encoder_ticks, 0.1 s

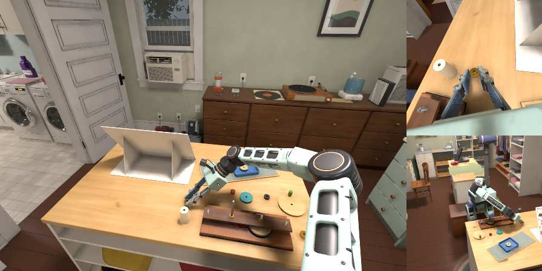R joints 38 75 59 83 -16 54 -94, 565 164 28, -13 70 -70, 98 18 -1, 25. Torso joints 386. Base. Camera 10 131 685, 85 -4 -52, -4 -100 0
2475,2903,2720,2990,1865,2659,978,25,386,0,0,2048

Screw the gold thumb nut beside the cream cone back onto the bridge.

2469,2880,2715,3002,1860,2650,993,14,386,0,0,2048
